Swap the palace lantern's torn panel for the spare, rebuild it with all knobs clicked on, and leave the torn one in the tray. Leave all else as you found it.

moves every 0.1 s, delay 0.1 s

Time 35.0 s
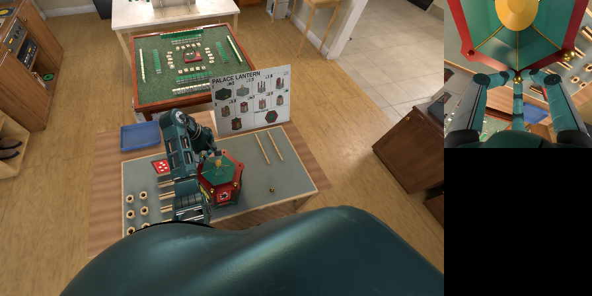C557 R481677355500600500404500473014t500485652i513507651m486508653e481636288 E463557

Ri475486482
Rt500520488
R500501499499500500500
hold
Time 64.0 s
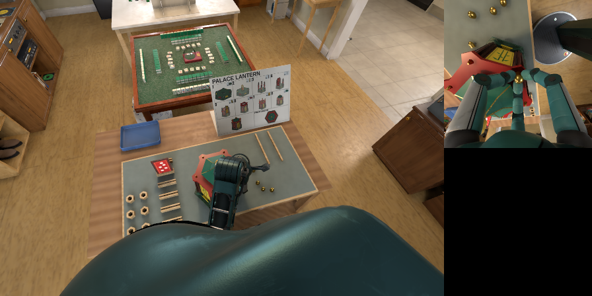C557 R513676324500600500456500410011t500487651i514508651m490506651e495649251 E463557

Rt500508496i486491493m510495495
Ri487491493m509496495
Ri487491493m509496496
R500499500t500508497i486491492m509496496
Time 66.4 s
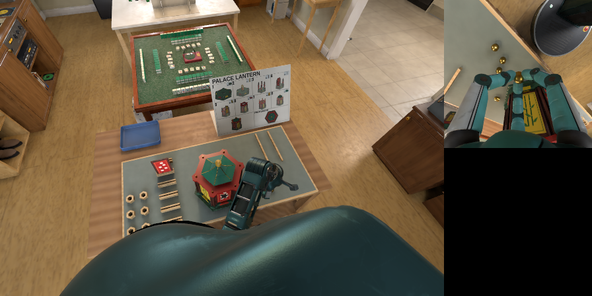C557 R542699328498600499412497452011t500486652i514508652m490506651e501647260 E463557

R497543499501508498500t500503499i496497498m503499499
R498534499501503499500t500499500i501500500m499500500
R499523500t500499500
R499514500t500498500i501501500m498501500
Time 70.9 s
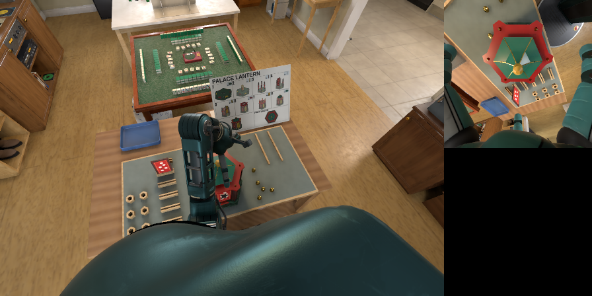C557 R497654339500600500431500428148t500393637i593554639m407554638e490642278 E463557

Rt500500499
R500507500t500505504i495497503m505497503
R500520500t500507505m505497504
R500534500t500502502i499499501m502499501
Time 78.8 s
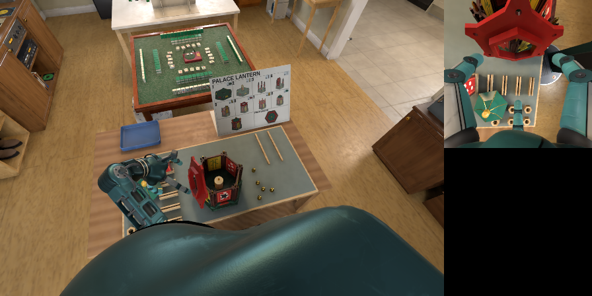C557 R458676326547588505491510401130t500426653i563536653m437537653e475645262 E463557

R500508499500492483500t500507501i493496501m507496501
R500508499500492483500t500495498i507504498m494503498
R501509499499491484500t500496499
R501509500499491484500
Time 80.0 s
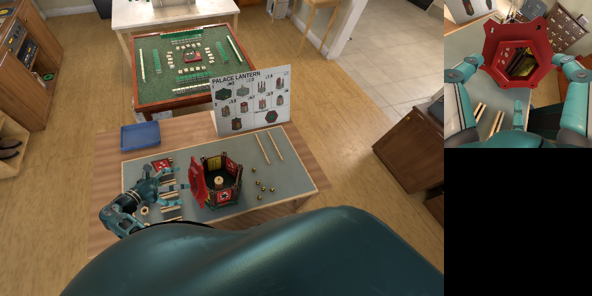C557 R461686326588534532535498406130t500427653i563537653m437536653e470645258 E463557

R502504500500497495500
hold
R500500500
hold
hold
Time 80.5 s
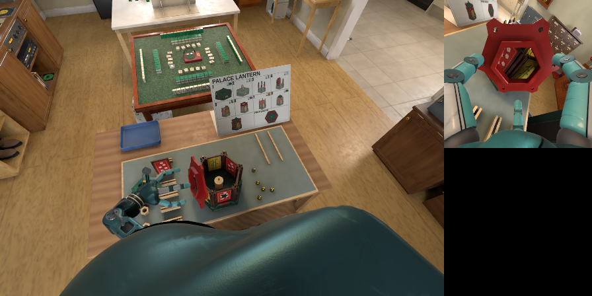C557 R462687327589528535538496408130t500427653i563537653m437536653e469645258 E463557

R507502503
R515504505
R516505505
R514505504
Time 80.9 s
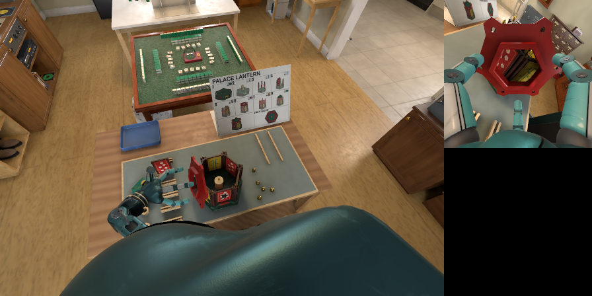C557 R466688328589529535538496408130t500427653i563537653m437536653e471645258 E463557

R511504504
R508503504
R507503503
R508503503
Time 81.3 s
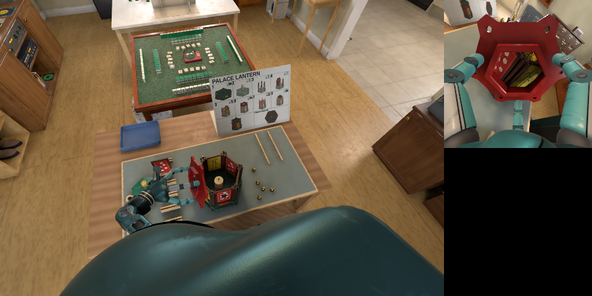C557 R470690330589529535538496408130t500427653i563537653m437536653e474646257 E463557

hold
hold
Rt500504500i498499500m502499500
Rt500510500i493496500m507496500
Rt500513500i490494500m510494500
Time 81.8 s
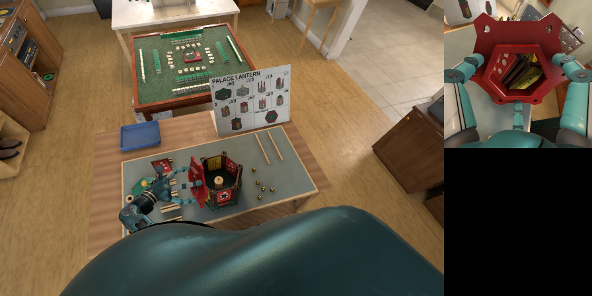C557 R472690331589529535538496408129t500428653i563537653m437536653e475646257 E463557

Rt500509500i490494500m510494500
Rt500505500i490494500m509495500
Rt500499501i492495501m507496501
Rt500508501i481489500m515491500
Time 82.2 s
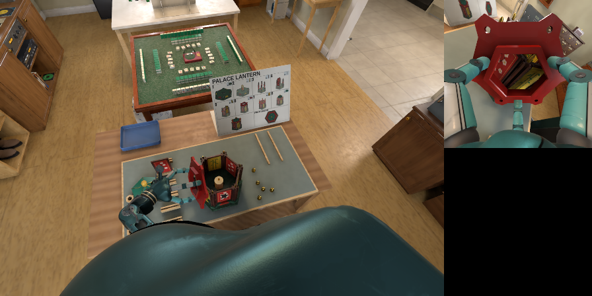C557 R472690331589529535538496408108t500438653i555532652m447531652e475646257 E463557

Rt500517500i473484498m524486498
Ri474484498
Ri474484498
Ri475484498
R500498500i475484498
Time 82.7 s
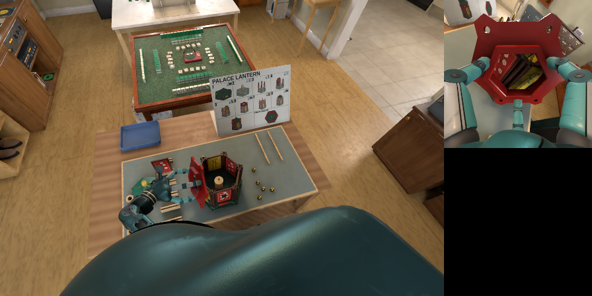C557 R472690331589529535538496408105t500438653i554531653m449530653e475646257 E463557

R498496499i475484498m522486498
R495496498i475483498m522486498
R493496498i475483498m522486498
R491496497i476483498m522486498
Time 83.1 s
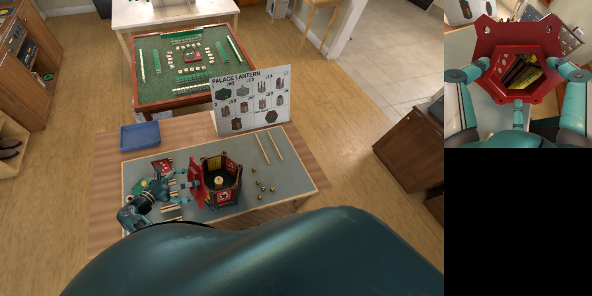C557 R470689330589529535538496408105t500438653i553531653m449530653e475646257 E463557

R490496496i476483498m522486498
R488495495i476483498m522486498
R487495495i476482498m522485498
R491497497i476482498m522485498
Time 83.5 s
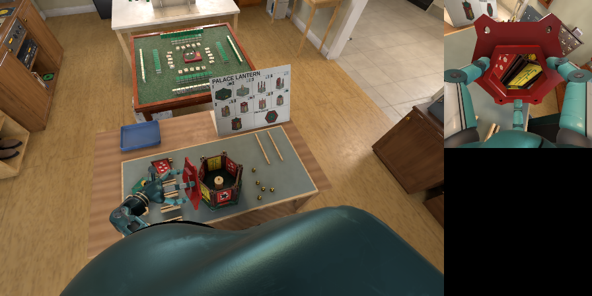C557 R466687328589529535538496408105t500439653i553531653m449530653e472646257 E463557

Ri476482498m522485498
Ri476482498m522485498
Ri477482498m522485498
Ri477481498m522485498
Ri477481498m522485498
Ri477481498m521485498
Ri477481498m521484498
Ri477481498m521484498
Ri477480498m521484498
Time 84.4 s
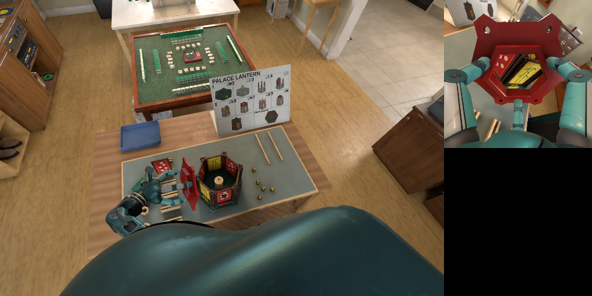C557 R464687328589529535538496408105t500439653i553531653m449530653e471645258 E463557

R498499498i477480498m521484498
R489496493500501502500i477480498m521484498
R479493489499502506500i478480498m521484498
R476493486499505511500i478480498m521484498
R479494486499507515500i478480498m521484498
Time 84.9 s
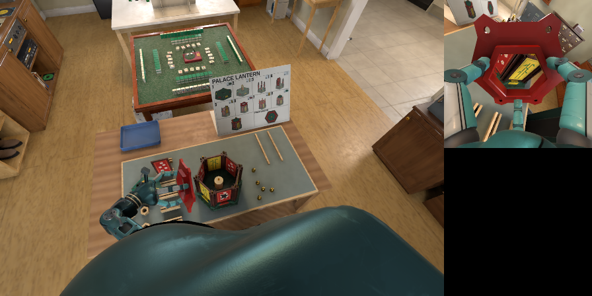C557 R459686325588533534537497407105t500439653i553531653m449530653e469645257 E463557

R483496488499507517500i478479498m521484498
R488498489499508518500i478479498m520484498
R492499491499508518500i478479498m520484498
R494500492499507517500i478479497m520484498
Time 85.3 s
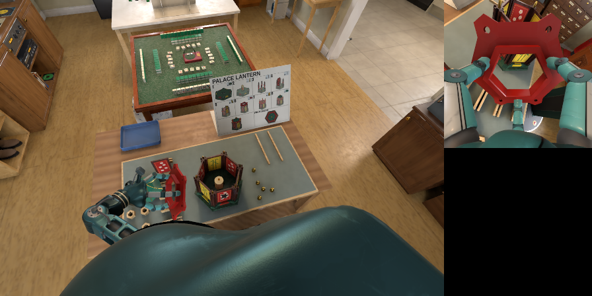C557 R452684319580554524527503404105t500439653i553531653m449530653e467644257 E463557

R495501492499507517500t500517499i478479497m520484498
R496502493499508517500i478479497m520484498
R498504494499508517500i478479497m520484498
R499505494499507518500i478479497m519484498
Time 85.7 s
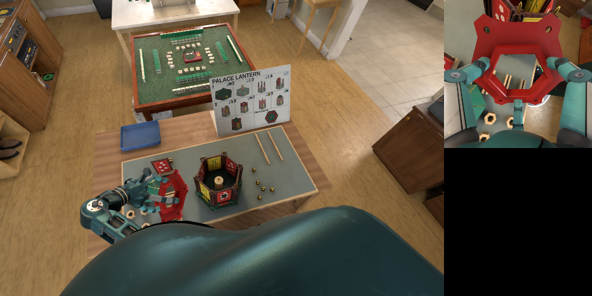C557 R449686315565574515514508401105t500439653i553531653m449530653e471645256 E463557

R500505495499507518500i478479497m519484498
R500506495499508517500i478479497m519484498
R501507495498508517500i478478498m519484499
R501508495499507517500i478478498m519484499
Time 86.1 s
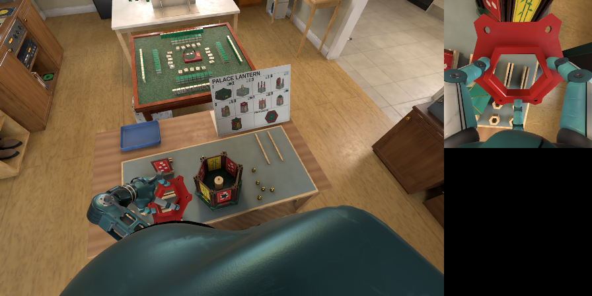C557 R448689313544589507500508400105t500439653i553531653m449530653e477647254 E463557

R502510495499507517500i479478497m519484498
R503512496499507518500i479478497m519484498
R503515496499507518500i479478497m519484498
R503519496499507517500i479478497m518484498
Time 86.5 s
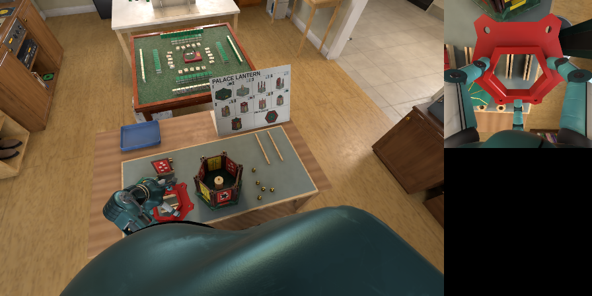C557 R448694310519598502488504401105t500439653i553531653m448530653e485649250 E463557

R503524497500505512500t501518499i479478497m518484498
R502528499500503506500i479478497m518484498
R500527499i479478497m518484498
R500523500i479478497m518484498
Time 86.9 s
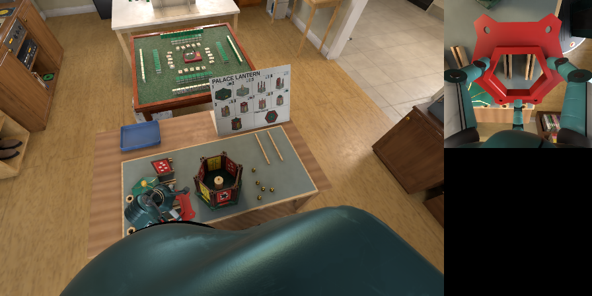C557 R448704309500600500480500402105t500439653i553531653m448530653e491649246 E463557

R500517500i479478497m518484498
R500511500t500513500i484483499m514488499
Rt500505500i495494500m505496500
R501501500t500499500i501500500m499500500
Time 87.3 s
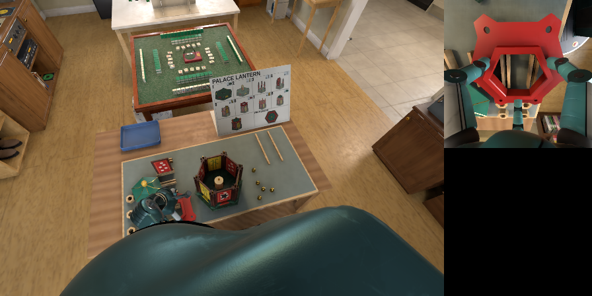C557 R448712309500600500479500402105t500439653i553531653m448530653e491649245 E463557

R501501500500500500500t500499500m499501500
Rt500498500i501501500m499501500
Rt500498500i502501500m498501500
Rt500494500i505503501m495503501
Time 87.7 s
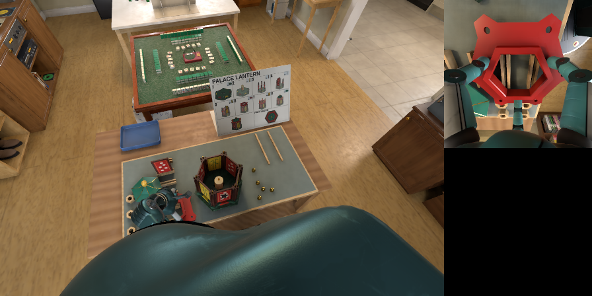C557 R448712309500600500479500402110t500436653i555532652m446531653e491649245 E463557

Rt500491500i509505500m490506500
Ri509505500m489506500
Rt500496499i504502499m490506498
Ri500500499m493504498
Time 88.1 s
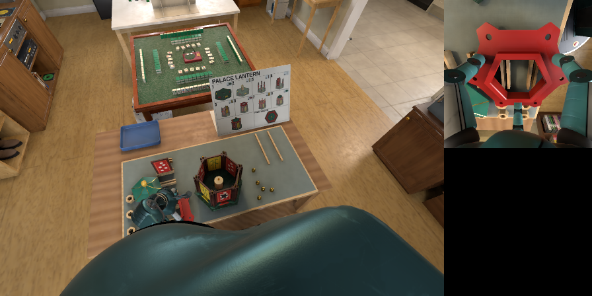C557 R448712309500600500479500402130t500428653i564537653m437536653e491649245 E463557

Ri498499500m500500499
Rm503498500
Rm504498501
hold
